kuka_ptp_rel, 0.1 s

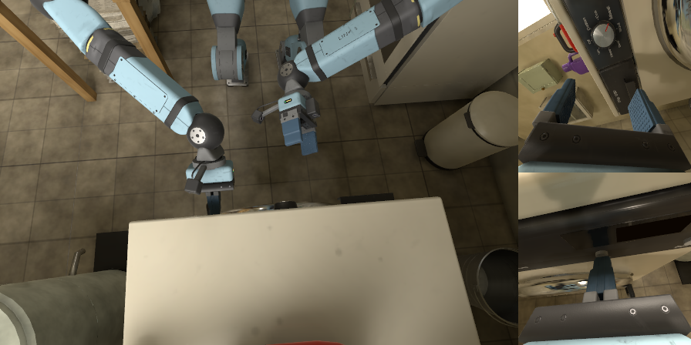R joints 77 29 -93 74 -152 48 -107, 841 -200 752, 82 0 -58, 0 -100 0, 0. L joints 89 9 -122 89 -5 -81 0, 719 5 796, 100 0 -1, 0 54 -84, 77. Torso joints 112. Camera 938 -111 1363, -27 2 -96, 8 100 0

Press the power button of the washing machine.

R: PTP_REL {A1 -0.01, A2 -0.02, A3 0.00, A4 -0.05, A5 0.02, A6 -0.03, A7 -0.02}
